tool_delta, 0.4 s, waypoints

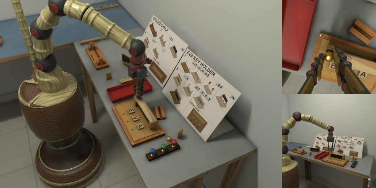R -21 955 1055, 0 100 1, 70 1 -71, 24. Base. Camera 1073, 0 68 74, 100 0 0

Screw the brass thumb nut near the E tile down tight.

R498501501500499583515 B500500500
